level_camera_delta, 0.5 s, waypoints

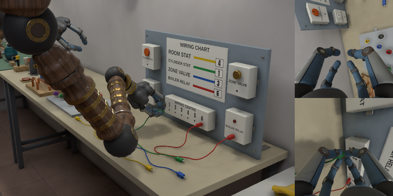R 50 540 1526, 66 65 38, 75 -54 -39, 18, tips 0 -20 179, 17 0 176, 0 17 176, -21 2 179. L -337 283 1779, 72 65 23, -23 54 -81, 38, tips 0 29 179, 29 0 179, 0 -28 179, -29 0 179. Base. Camera 632, 0 30 95, 100 1 0

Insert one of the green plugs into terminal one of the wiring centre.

R520501516500500500497t500502498i500500500m500500500r505496498 L500500500500500500501t500500499i500500500m500500500r500500500 B500500500
